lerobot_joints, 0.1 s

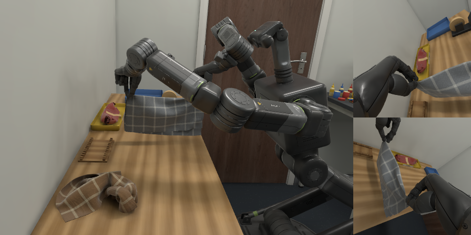R joints 158 -2 -98 95 -76 107 -54, 443 37 984, 11 -10 -99, 76 -63 14, 0, tips 19 41 123, 18 54 126, 6 46 122, -10 43 56, -22 42 51. L joints 117 23 -69 54 112 -71 -35, 693 62 983, 10 -26 -96, -37 89 -28, 0, tips 14 -40 123, 23 -52 126, 6 -52 124, -10 -43 56, -22 -42 51. Torso joints 102. Base. Camera 627 1052 1231, -10 -94 -32, -99 9 6
{"right_j1.pos": 157.8, "right_j2.pos": -2.1, "right_j3.pos": -98.5, "right_j4.pos": 95.4, "right_j5.pos": -75.7, "right_j6.pos": 107.1, "right_j7.pos": -54.2, "right_grip.pos": 0, "right_thumb_x.pos": 18.9, "right_thumb_y.pos": 41.2, "right_thumb_z.pos": 123.0, "right_index_x.pos": 17.6, "right_index_y.pos": 54.2, "right_index_z.pos": 125.6, "right_middle_x.pos": 6.4, "right_middle_y.pos": 46.2, "right_middle_z.pos": 121.9, "right_ring_x.pos": -10.2, "right_ring_y.pos": 43.1, "right_ring_z.pos": 55.8, "right_little_x.pos": -22.0, "right_little_y.pos": 41.8, "right_little_z.pos": 50.9, "left_j1.pos": 117.2, "left_j2.pos": 22.9, "left_j3.pos": -68.6, "left_j4.pos": 53.9, "left_j5.pos": 112.4, "left_j6.pos": -71.3, "left_j7.pos": -34.6, "left_grip.pos": 0, "left_thumb_x.pos": 13.7, "left_thumb_y.pos": -40.1, "left_thumb_z.pos": 123.4, "left_index_x.pos": 22.7, "left_index_y.pos": -52.0, "left_index_z.pos": 125.7, "left_middle_x.pos": 6.2, "left_middle_y.pos": -52.2, "left_middle_z.pos": 124.4, "left_ring_x.pos": -10.0, "left_ring_y.pos": -43.1, "left_ring_z.pos": 55.6, "left_little_x.pos": -21.8, "left_little_y.pos": -41.6, "left_little_z.pos": 51.0, "t1.pos": 101.7, "forward.pos": 0.0, "left.pos": 0.0, "turn_left.pos": 0.0}

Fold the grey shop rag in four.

{"right_j1.pos": 156.6, "right_j2.pos": -2.7, "right_j3.pos": -97.5, "right_j4.pos": 94.7, "right_j5.pos": -76.3, "right_j6.pos": 108.3, "right_j7.pos": -53.3, "right_grip.pos": 0, "right_thumb_x.pos": 19.0, "right_thumb_y.pos": 67.8, "right_thumb_z.pos": 109.7, "right_index_x.pos": 19.4, "right_index_y.pos": 37.1, "right_index_z.pos": 117.8, "right_middle_x.pos": 4.6, "right_middle_y.pos": 38.8, "right_middle_z.pos": 117.4, "right_ring_x.pos": -10.7, "right_ring_y.pos": 42.6, "right_ring_z.pos": 56.3, "right_little_x.pos": -21.6, "right_little_y.pos": 41.6, "right_little_z.pos": 51.2, "left_j1.pos": 116.8, "left_j2.pos": 22.8, "left_j3.pos": -68.4, "left_j4.pos": 53.8, "left_j5.pos": 112.5, "left_j6.pos": -71.2, "left_j7.pos": -35.4, "left_grip.pos": 0, "left_thumb_x.pos": 17.2, "left_thumb_y.pos": -60.3, "left_thumb_z.pos": 115.0, "left_index_x.pos": 20.6, "left_index_y.pos": -40.7, "left_index_z.pos": 121.0, "left_middle_x.pos": 5.8, "left_middle_y.pos": -43.6, "left_middle_z.pos": 120.0, "left_ring_x.pos": -10.5, "left_ring_y.pos": -42.6, "left_ring_z.pos": 55.8, "left_little_x.pos": -21.4, "left_little_y.pos": -41.6, "left_little_z.pos": 51.0, "t1.pos": 102.3, "forward.pos": 0.0, "left.pos": 0.0, "turn_left.pos": 0.0}
